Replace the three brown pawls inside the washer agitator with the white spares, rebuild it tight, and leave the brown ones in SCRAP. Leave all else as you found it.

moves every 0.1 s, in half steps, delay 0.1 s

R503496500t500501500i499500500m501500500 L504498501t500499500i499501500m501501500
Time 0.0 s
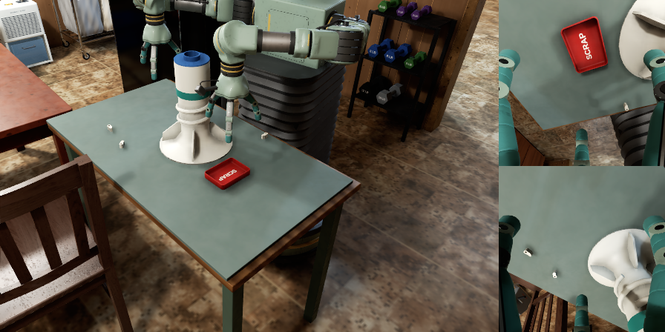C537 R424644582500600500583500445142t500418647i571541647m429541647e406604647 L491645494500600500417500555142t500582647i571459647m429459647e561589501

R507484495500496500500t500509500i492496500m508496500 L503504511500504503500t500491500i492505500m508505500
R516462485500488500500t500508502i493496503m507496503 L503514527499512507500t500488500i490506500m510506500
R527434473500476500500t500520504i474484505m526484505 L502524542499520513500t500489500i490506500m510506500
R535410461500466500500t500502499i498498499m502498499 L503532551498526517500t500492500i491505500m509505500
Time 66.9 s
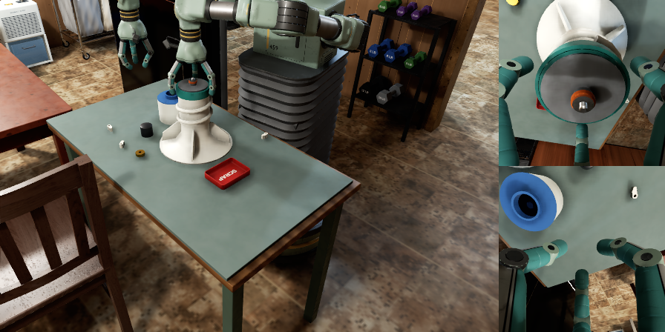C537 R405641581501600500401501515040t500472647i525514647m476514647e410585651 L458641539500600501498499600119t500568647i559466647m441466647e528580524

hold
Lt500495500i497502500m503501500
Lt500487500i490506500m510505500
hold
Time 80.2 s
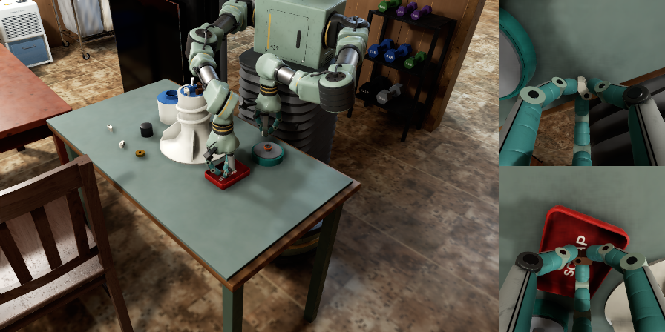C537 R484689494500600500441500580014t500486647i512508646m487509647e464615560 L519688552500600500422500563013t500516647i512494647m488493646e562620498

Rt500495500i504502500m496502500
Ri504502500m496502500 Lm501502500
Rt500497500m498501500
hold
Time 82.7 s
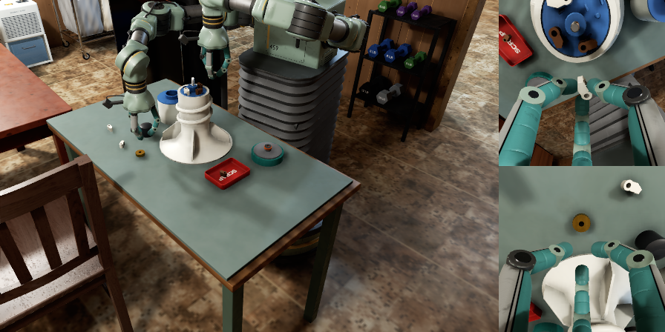C537 R417673522500600500523500597026t500479647i519510647m482511647e424605591 L472630546500600502427498569013t500516647i512494647m488493647e538579516

R383524553500538500500 L403446488500504503500
R409538542501530501500 L419492489
R443550527500520503500 L444540490
R477544511500510503500 L470570495
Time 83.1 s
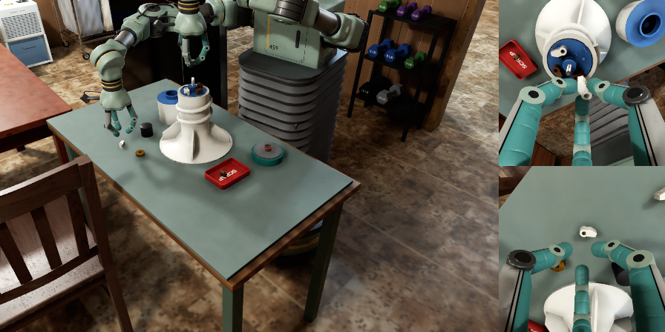C537 R398678530501600500543500590026t500479647i519510647m482511647e420608596 L456623544500600503429498570013t500516647i512494647m488493647e527573529

R495528503 L490574496
L500556500500500500500
L504532501
hold
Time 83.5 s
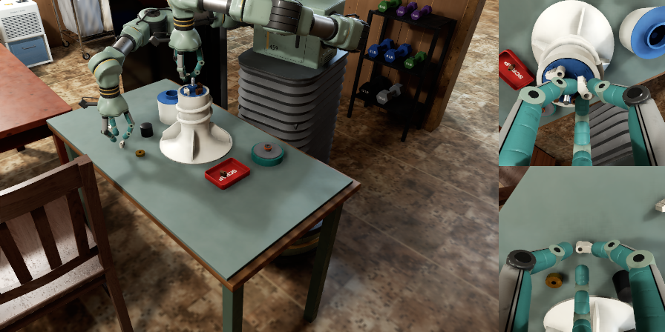C537 R395683530500600500545500589026t500479647i519510647m482511647e420612596 L454634543500600503429498570013t500516647i512494647m488493647e523580529

L503502503
hold
hold
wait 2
R507496501 L506496500
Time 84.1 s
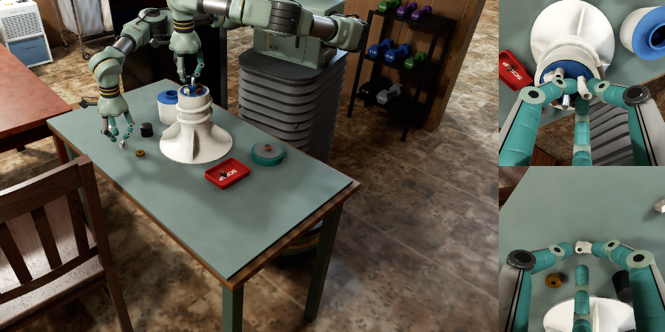C537 R395683530500600500545500589026t500479647i519510647m482511647e420612596 L454635544500600503429498570013t500516647i512494647m488493647e523581528

R508496500 L507496501
hold
hold
hold
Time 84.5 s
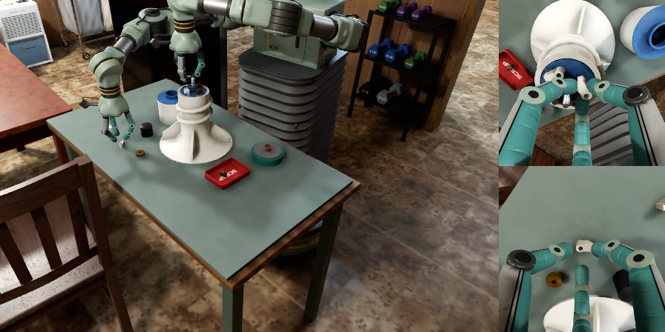C537 R396683530500600500545500589026t500479647i519510647m482511647e420612596 L454635544500600503429498570013t500516647i512494647m488493647e523581528

hold
L506506500
L506514500499502501500
L506518500
L506516500
L504514501
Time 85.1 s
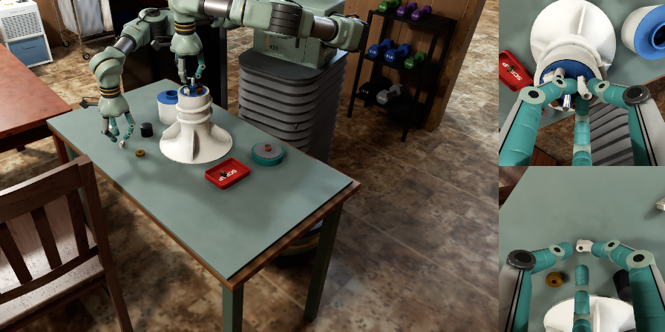C537 R396683530500600500545500589026t500479647i519510647m482511647e420612596 L454637543499600502429498571013t500516647i512494647m488493647e524583527

L504512501
hold
hold
L503500500
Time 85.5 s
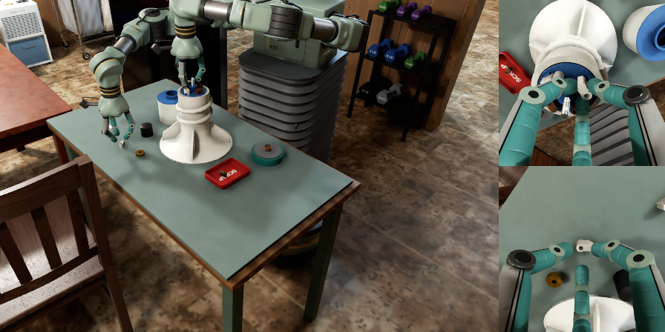C537 R396683530500600500545500589026t500479647i519510647m482511647e420612596 L454639544499600502429498571013t500516647i512494647m487493647e524584526

hold
hold
hold
R504514504 L504500501
R505532507501498499500 L504504501i499501499
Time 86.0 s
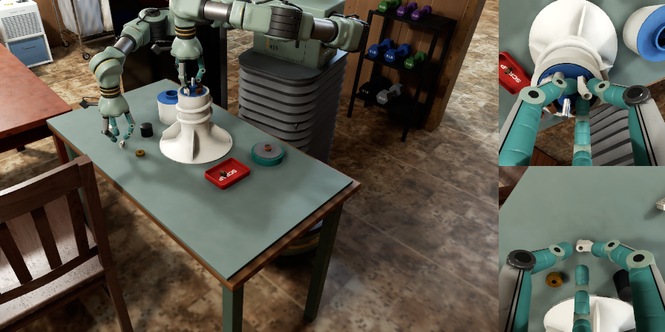C537 R396683530500600500545500589026t500479647i519510647m482511647e420612596 L454640543499600502429498571013t500516647i512494647m487494647e524584526

R505544507 Lt500499500i500501500m501500500
R504542504t500505500i496498500m504497500 Lt500501500i501499500m499500500
R504526501t500506500i495498500m505497500 L503500503t500502500i503498500m498499500
Rt500506500i495497500 L502498504t500500499i501499500m499500500
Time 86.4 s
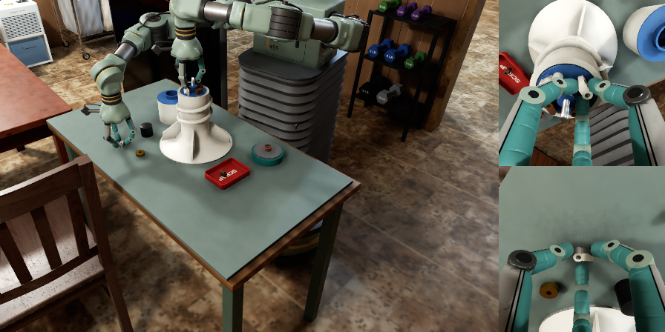C537 R396690531501600500544499590023t500481647i517510647m483510647e421616596 L454640544499600502429498571014t500517647i512494646m487494647e524584526

Rt500506500i495497500m505497500 L502494504t500501500i502498501m498499500
Rt500506500i495497500m505497500 L502490504t500504500i507496501m494496500
Rt500501499i495497499m501499499 L503482503i508495501m493496500
Rt500503498i496498498m505497497 L503476503t500498500i503498501m499499500
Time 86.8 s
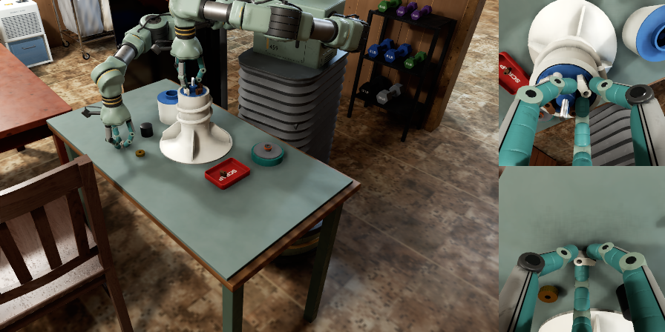C537 R396691530501600500544499590013t500486648i513507648m487508648e421617595 L454639544499600502429498571023t500521647i516491646m483491646e523584527

L504464501i499500500m502501500
L504452501500498500500i497502500
L507440501500492500500
R504494504 L511436502499484499500i498501500
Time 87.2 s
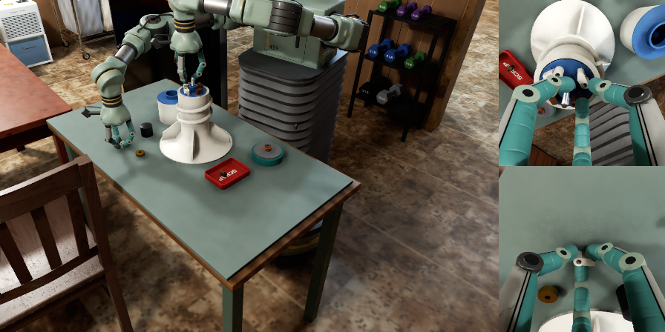C537 R396691530501600500544499590013t500486647i513507647m487507647e421617595 L454634544499600502429498570019t500517647i516491647m484492646e524581528

R503484503 L523450502499474499500m501500500
R503474503 L533468502499464499500
R504474501 L540486501499458499500
L541500499497456500500e521510470
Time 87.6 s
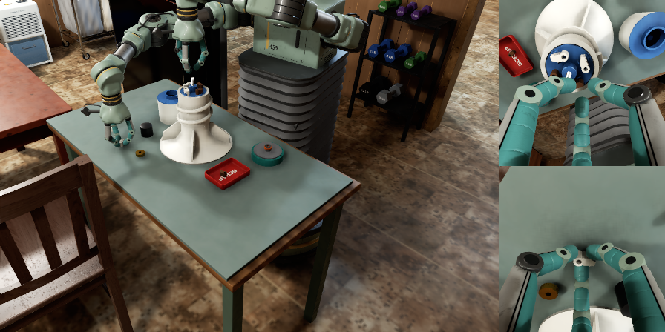C537 R396689531500600500544500590013t500486647i513507647m487507647e420616596 L457626544500600501419499559018t500517647i514492647m485492646e526575529

L535516499497458500500
L527534500497464500500
L517546502499476499500
L510548501
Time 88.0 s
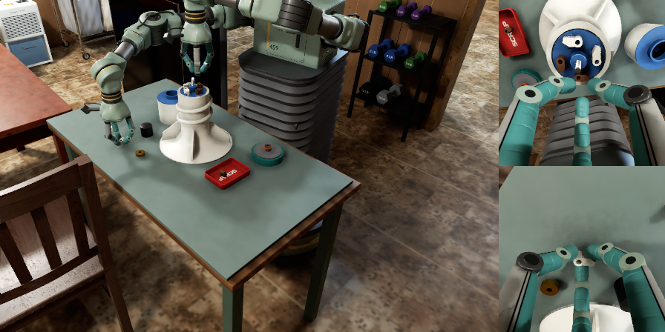C537 R396688531501600500544499590013t500486647i513507647m487507647e420615596 L462631544500600500407500537017t500517647i514492647m485492646e530579523

R503496503 L507534501
hold
hold
hold
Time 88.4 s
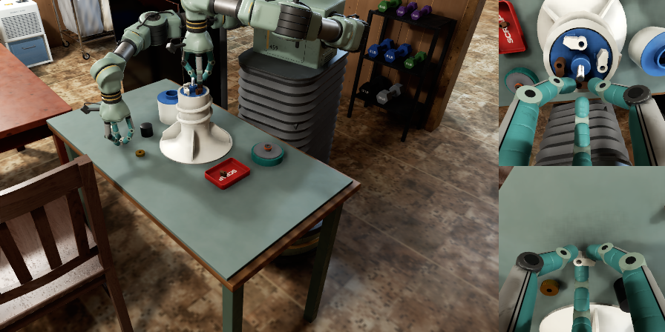C537 R396688531501600500544499590013t500486647i513507647m487507647e420615596 L463635544500600500407500536017t500517647i514492647m485492646e530582522

hold
L501508501501494501500
L503516503501488501500
L503522503
L504518501
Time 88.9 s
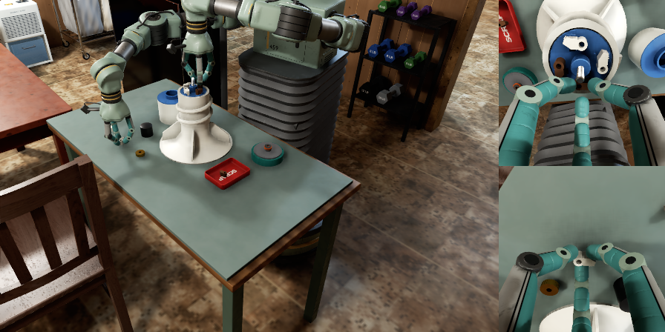C537 R396688531501600500544499590013t500486647i513507647m487507647e420615596 L463637544500600500406500533017t500517647i514492647m485492646e530583521

L503516500
L503514500
hold
hold
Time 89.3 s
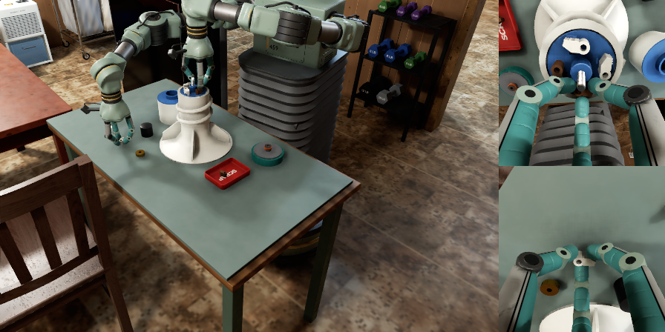C537 R396688531501600500544499590013t500486647i513507647m487507647e420615596 L463640544500600501405500531017t500517647i514492647m485492646e529585520

hold
Lt500494499m504502500
Lt500494500
Lt500499500
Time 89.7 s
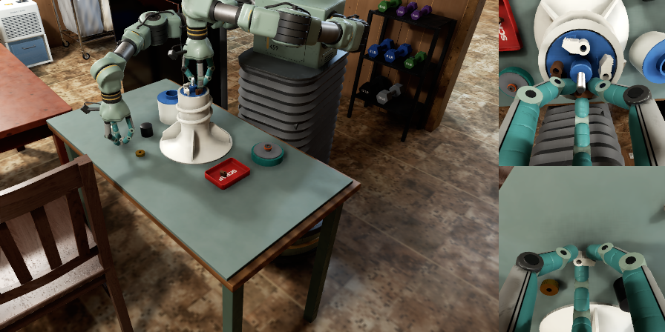C537 R396688531501600500544499590013t500486647i513507647m487507647e420615596 L463640544500600500405500531016t500516647i513492646m486492646e529585520

Lt500498499i499501500m502501499
Lt500497498i498502499m503502498
Lm502502498
R506486503
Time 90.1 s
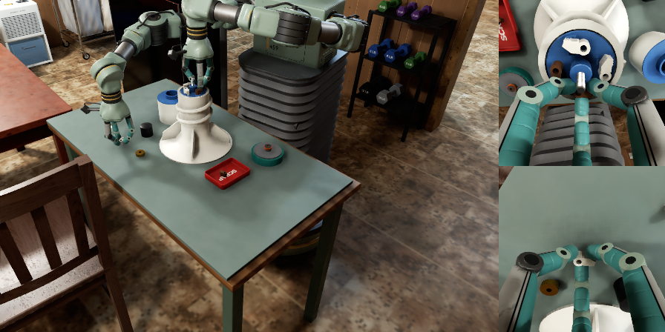C537 R396688531501600500544499590013t500486647i513507647m487507647e420615596 L463640544500600500405500531013t500515647i513492646m487493647e529585520

R509468502499498501500 L504500501
R522440506499492501500 L504494501
R540414509500488500500 L504484501
R563396513500482500500 L504468501
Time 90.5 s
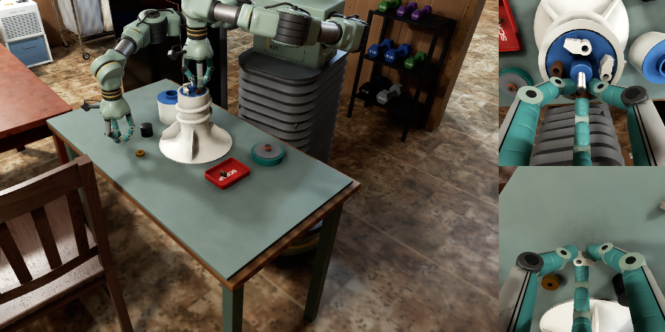C537 R398682531500600500542500591013t500486647i513507647m487507647e418610599 L463640544500600500405500531013t500514647i513493646m487493646e529585520

R582388517500476500500 L506450503
R595388520501472501500 L507436501
R602390521503470500500 L508428497500498500500
R605392521503468500500 L513444482
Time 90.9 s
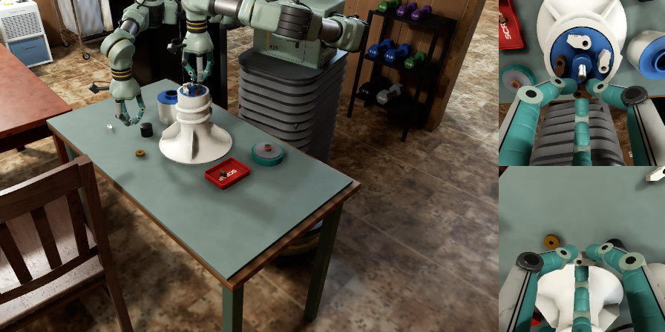C537 R408667533500600500532500595013t500486647i513507647m487507647e417601603 L463634544500600501405500531013t500514647i513493646m487492646e530581522

R605394521501468499500 L525476463500496500500
R605394521501466499500 L536516441500494500500
R605394521501466499500 L547550424500492500500
R606394520501466499500 L551574416500490500500
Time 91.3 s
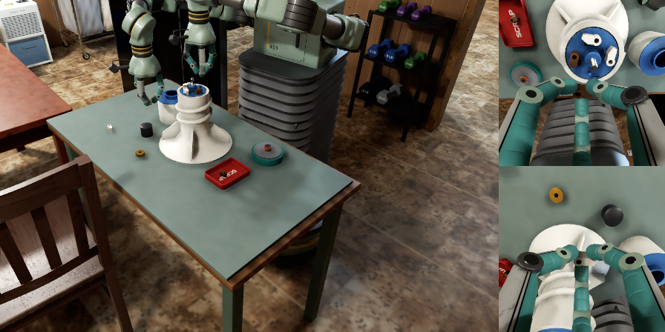C537 R425650537500600500514500599013t500486647i513507647m487507647e417589606 L466629540500600500404500529013t500514647i513493646m487492646e534577520

R606392520501466499500 L555586415500488500500
R607394521501468499500 L555590415500486500500e557574439
R609398522501470499500 L555592415500486500500t500498499i497500499e558572444
R609418522500472500500e533454481 L555592415500486500500e557572451
